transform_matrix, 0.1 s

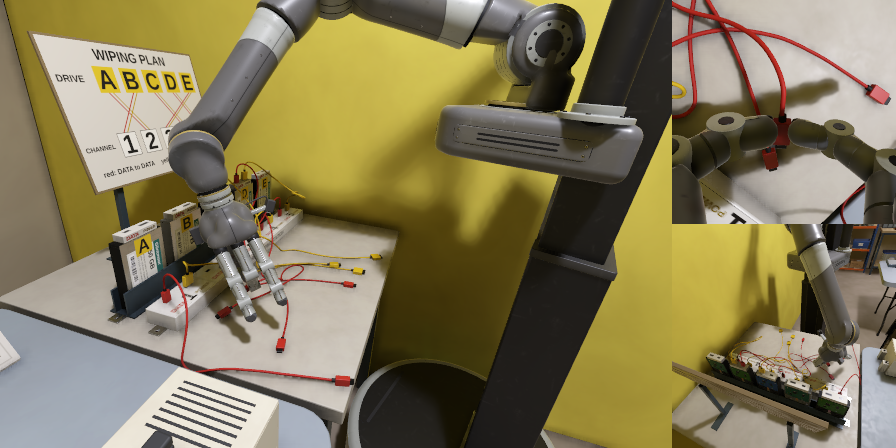R 403 374 66, -27 -18 -95, -88 44 16, 7, tips 0 -17 159, 30 98 176, 0 13 160, -30 108 170. Base. Camera -54 755 454, 52 -76 -39, -80 -59 8
matrix: -0.387 -0.882 -0.267 0.403 -0.879 0.441 -0.182 0.374 0.279 0.164 -0.946 0.066; gripper: 0.007; thumb: 0.000 -0.017 0.159; index: 0.030 0.098 0.176; middle: 0.000 0.013 0.160; ring: -0.030 0.108 0.170
base: 0.000 0.000 0.000

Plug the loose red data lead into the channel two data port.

matrix: -0.590 -0.713 -0.379 0.422 -0.722 0.676 -0.147 0.369 0.361 0.187 -0.914 0.066; gripper: 0.000; thumb: 0.000 -0.005 0.151; middle: 0.000 -0.005 0.149
